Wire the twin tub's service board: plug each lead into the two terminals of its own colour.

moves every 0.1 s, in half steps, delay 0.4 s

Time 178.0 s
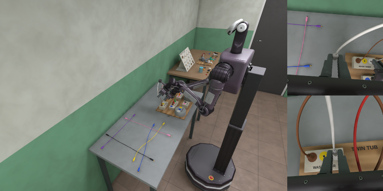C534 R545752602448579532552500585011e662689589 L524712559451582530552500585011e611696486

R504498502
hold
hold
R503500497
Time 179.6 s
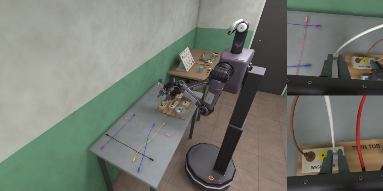C534 R545755602447578532552500585011e661688588 L525711559451582530552500585011e611696486

R504512499
R504518499
R506522498
R506524498497500497500
R506526498498500494500
R506520498
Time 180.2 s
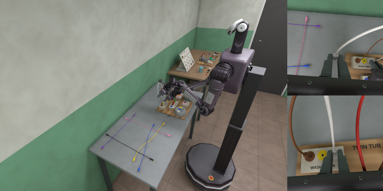C534 R545756602447578533552500585011e661688588 L525711559451582530552500585011e611696486

hold
R504514499
R504508499
R504500499499500498500
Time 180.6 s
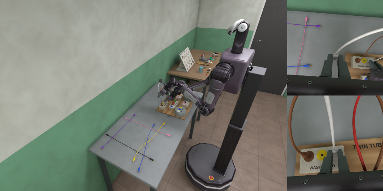C534 R545758602447578533553500585011e660688587 L525711559451582530552500585011e611696487

R502496499
R502494499
hold
hold
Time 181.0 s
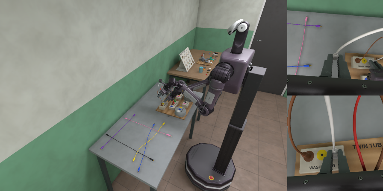C534 R545758602447578533553500585011e660688587 L524712559451582530552500585011e611696487

hold
R502494499498498501510
R502494499498498501508
R502494499501500502500
hold
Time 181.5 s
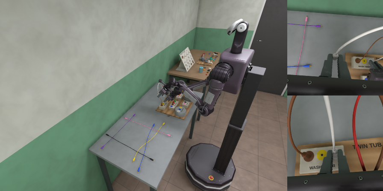C534 R545758602448579533553500585011e660688587 L525711559451582530552500585011e611696486

hold
hold
R508500501
R515488495
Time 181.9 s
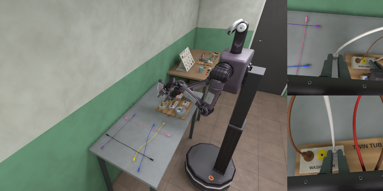C534 R545758602448579532552500585011e661688587 L525711559451582530552500585011e611696486

R522470489
R528442484
R531418484
R524400488
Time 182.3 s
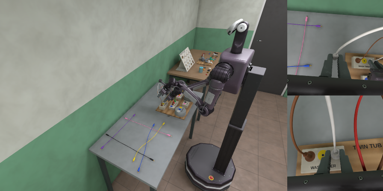C534 R545757601447579532552500585019e661688587 L525711559451582530552500585011e611696486

R513392494 L507498499
R504390499 L520498499
R503394503 L539498496
R512410514 L573498493
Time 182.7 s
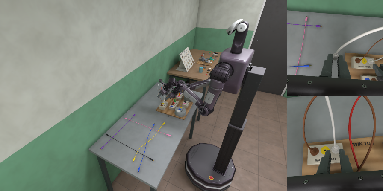C534 R551742598447579532552500585019e670691591 L525711559451582530552500585011e611696486

R526432528 L601498492501500502500
R538462541 L604498492
R546486550 L593498494
R545498556 L584498497500502500500e378438449
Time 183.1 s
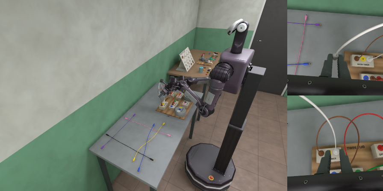C534 R552719598447579532552500585019e670689595 L531711559451582530552500586011e609696478

R545500559 L581498496e371422466
R548498556 L580498495500500500500e377412489
R550498555 L579498493e400416509
R554498559 L581498493503500500500e421424525
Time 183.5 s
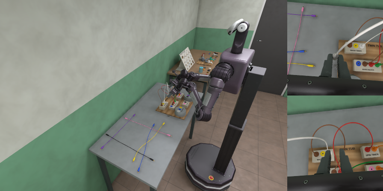C534 R559712606447579532552500585019e675691595 L550711557450581531552500585011e594689464

R565498576 L587506494503500500500e435436548
R578498591 L583518495501500502500e450452564
R570500582e496508443 L548542504
R552500561e487502464 L509564513501500502500
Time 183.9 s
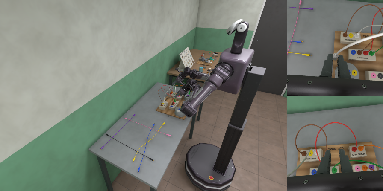C534 R569712619447579532552500585019e685694589 L566712556449580531552500585011e566670460

R527500532e489500484 L489578515
R511500509e495500497 L480582514
Re498500504 L488584508
L497580503
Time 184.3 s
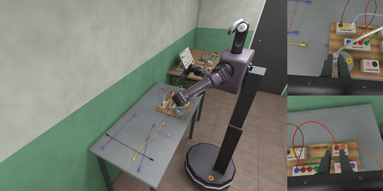C534 R585712638447579532552500585019e687696574 L580719555448580531552500586011e556660471

R503498500 L501564502501502502500
L503546500
L503524500
L504508499
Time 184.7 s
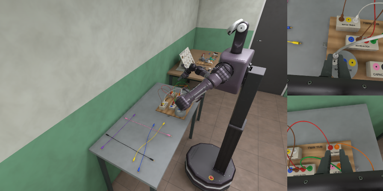C534 R587712641447579532552500585019e687696573 L577737558448579532552500586011e563669470

hold
L502498499
hold
hold
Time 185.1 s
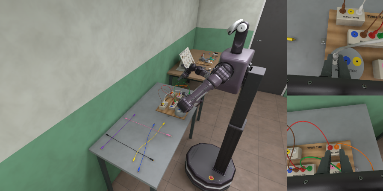C534 R587713641447579532552500585019e686696573 L577746558448579532552500585011e565672470

hold
hold
R502498499
R500498497
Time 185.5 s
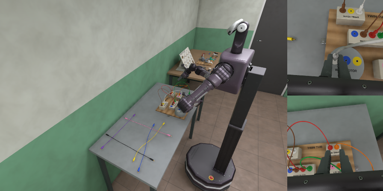C534 R587712641447579532552500585019e686696573 L577746558448579532552500585011e565672470

hold
hold
hold
L503504500
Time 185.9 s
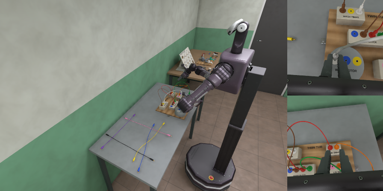C534 R587712641447579532552500585019e687696574 L577746558448579532552500585011e565672470

L503510500
L504516502
L504522502
L503526500
L504524499
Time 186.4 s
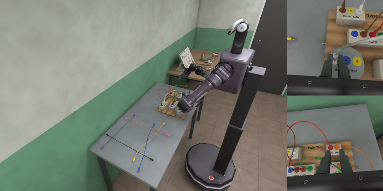C534 R587712641447579532552500585019e687696574 L577747558448579532552500585011e565672470

L503518497
L502512499
hold
hold
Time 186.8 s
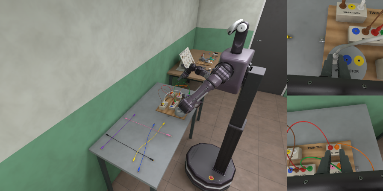C534 R587712641447579532552500585019e687696574 L577752559448579532552500585011e567674471

hold
hold
hold
hold
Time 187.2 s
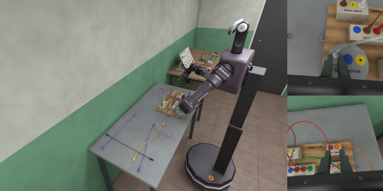C534 R587712640447579532552500585019e687696574 L577754559447579532552500585011e568675471

L503508497
L503512497
L503518497497500500500
L503522497e507508502
L505526496e509508498
L505526496496502495500e513510491
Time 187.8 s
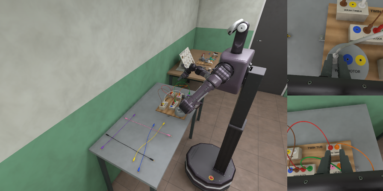C534 R587712640447579532552500585019e686696574 L577754559447579532552500585011e568675471

hold
hold
L503514497
L504508499497502497500
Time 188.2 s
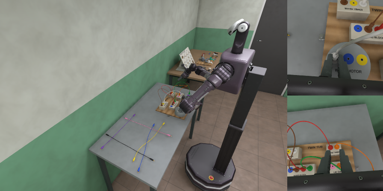C534 R587712640447579532552500585019e686696574 L577756559446578532551500586011e569676472

L504502499
L503496500500500500500
L503494500
hold
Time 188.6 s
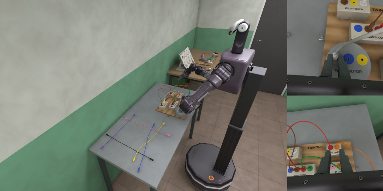C534 R587712640447579532552500585019e686696574 L577756559447578532552500586011e569676472

hold
hold
hold
hold
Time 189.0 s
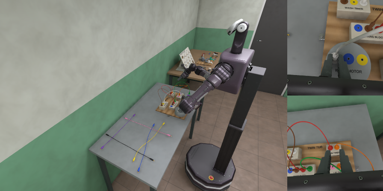C534 R587713641447579532552500585019e686697574 L577756559447579531552501586011e568676472

hold
hold
hold
hold
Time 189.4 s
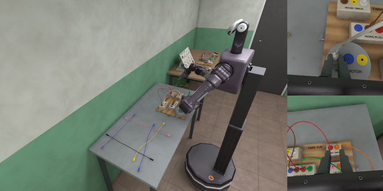C534 R587712641447579532552500585019e687696574 L577756559447579531552501586011e569676472

hold
hold
L503494500501500502510
L503494500501500502508
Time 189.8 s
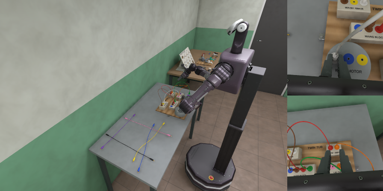C534 R587712641447579532552500585019e687696574 L577756559447579531552501586011e569676472

hold
hold
L505500496
hold
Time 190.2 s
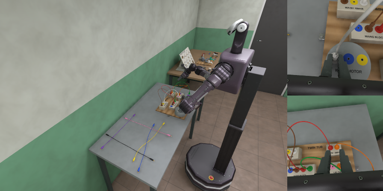C534 R587712641447579532552500585019e687696574 L577756559447579531552500586011e569676472

L506494495
L515480490
L524456485
L530430482500500500500
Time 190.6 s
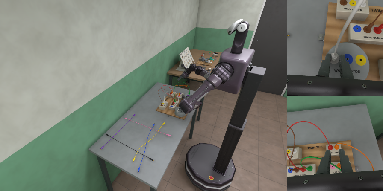C534 R587712641447579532552500585019e687696574 L577756559447579532552500586019e568675472

L528410484
L519400489
L509394495
L503396497
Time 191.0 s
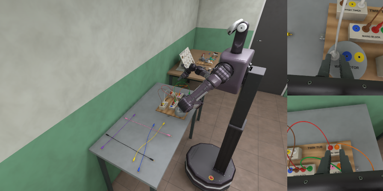C534 R587712641447579532552500585019e687696574 L580751557447579532552500586019e566673474

L490406503
L469424516
R503498497 L448448526500500500500
L435476532
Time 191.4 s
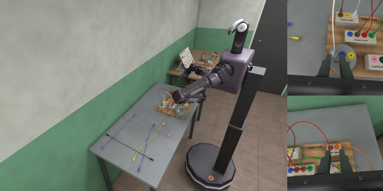C534 R587713641447579532552500585019e687696574 L583727555447579532552500585019e553656483

L428494536
L428498538
L428500538
L428500536
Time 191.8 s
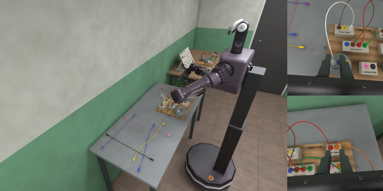C534 R587712641447579532552500585019e687696573 L575712560448579532552500585019e558663473

L431502530
L447502521
L469502513
L487500506
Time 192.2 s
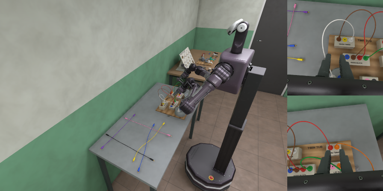C534 R587712641447579532552500585019e687696573 L561712567448579532552500585019e571678470

hold
hold
L503498500
hold
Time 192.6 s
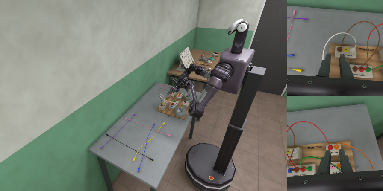C534 R587712641447579532552500585019e687696574 L549712572448579532552500585019e588689474

B502504503
B507514511
B513527522
B518538531
B521547538
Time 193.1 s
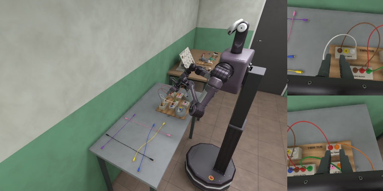C534 R587712641447579532552500585019e686696573 L548712572447579532552500586019e588689473

B524553542
B524554543
B523550541
B519543536
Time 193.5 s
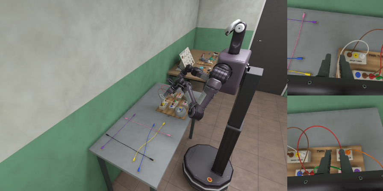C534 R565713628445579528546500589019e666696568 L532712558445579527545500589019e578690459

B515533527
B510521517
B504508507
hold
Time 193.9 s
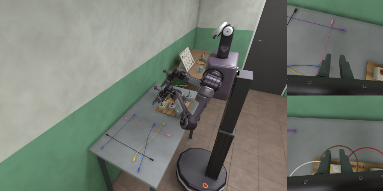C534 R532713604442579522535500594019e643696557 L507713530442579521535500594019e565689441

hold
hold
hold
hold
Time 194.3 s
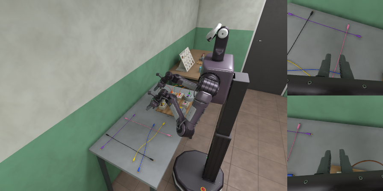C534 R517712590441579519530499595019e631696550 L497713515441579518529500596019e559689430

hold
hold
hold
hold
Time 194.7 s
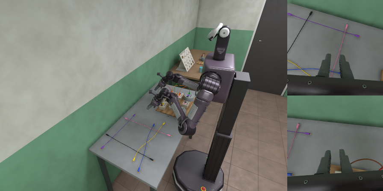C534 R519712592441579518530500595019e631696551 L498712517441579518529500596019e560689431

L501502493497502499517
R503498501501502502500 L496508482495506498500
R511498508504506507500 L490518467487512497500
R524498517504508512500 L487526451481516494500
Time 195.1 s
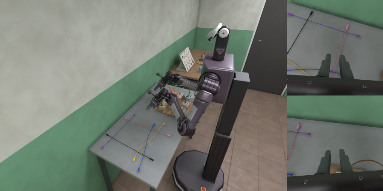C534 R518712592441579518530500595019e631696551 L498713516441579518529500596019e560689430

R540498527504510513500 L483534435474520493500
R550498538504512513500 L477544418469526491500
R548500539504510512500 L471554405462534487500
R541500533504508509500 L467560398457538486500
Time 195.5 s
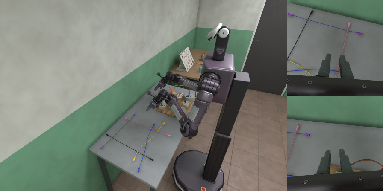C534 R520712593439576521532499595019e636696552 L495716511444581516536506593021e569692430

R526500521503506505500 L464560395453540486500
R512500510 L463560393450542485500
L463560393450542485500
L464558395450542485500
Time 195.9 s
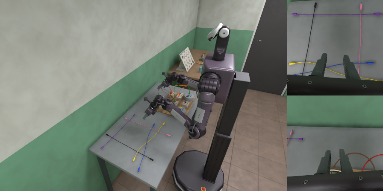C534 R528712600434570527539500592019e644696549 L491725495452587508553522582036e578694430

R504498498 L466558396450542485500
L467558398450544485500
L468556404450544485500
L469554415450542485500
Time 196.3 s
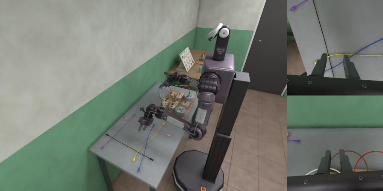C534 R531713603434569530541500591019e647696548 L481741470463592485581540544036e574692424

L473550428450542485500
L479542444452542484500
R503500501501500502500 L488530462455538487500
L493520477458536487500
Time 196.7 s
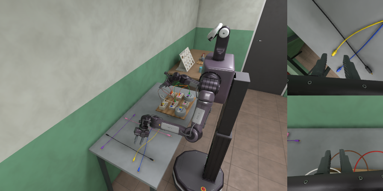C534 R532712603434569530541500591019e647696548 L474754448465586462593537498036e562685416

L497510490465530488500
L499504498471526492500
R503498501 L501500502479520493500
L504498503484514495500
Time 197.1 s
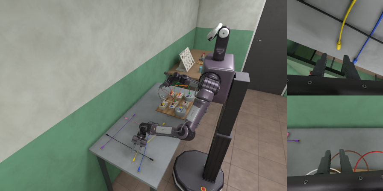C534 R531713603433568530541500591019e648696548 L469762437460574446590521463036e553680415

L504498503492508497500
L503498501497504499500
hold
L504498503500500500500
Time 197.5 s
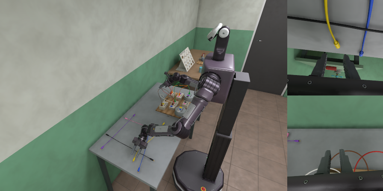C534 R532713603433568530541500591019e648696548 L468764436453564439582504442036e546676417

hold
hold
L499500498
L498506496498500501500
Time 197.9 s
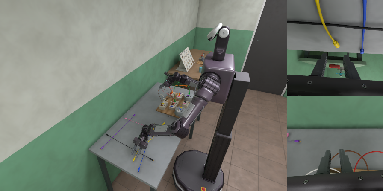C534 R532712603433568530541500591019e648696548 L468764436452562438579500439036e545676417

L498514496498502501500
L497520495
L497524495
L499526498
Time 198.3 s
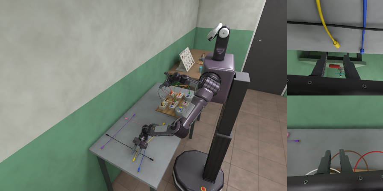C534 R532712603433568530541500591019e648696548 L468764436452562438579500439036e545676417

L502518499
L502510499500500500478
L502504499
hold
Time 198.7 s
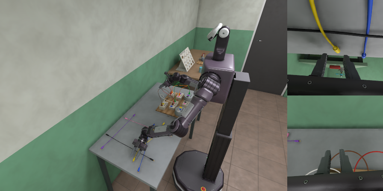C534 R532712603433568530541500591019e648696548 L467769435451561438579500438036e545677421

hold
L503498501
hold
L503498501500500500493
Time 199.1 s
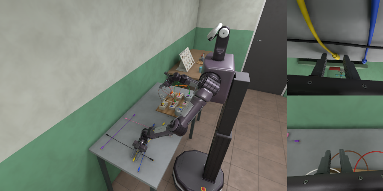C534 R532712603433568530541500591019e648696548 L467772435451561438579500438036e544678423

L503498501500500500493
L503498501500500500494
L503498501500500500495
L503496501500500500495
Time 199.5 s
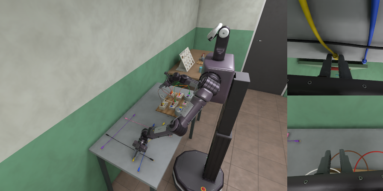C534 R532712603433568530541500591019e648696548 L467772435451561438579500438012e545678424

L503486501
L504472503
L504456504500502500500
L504448509500504500500
L498454519498510501500
L489466532498520501500
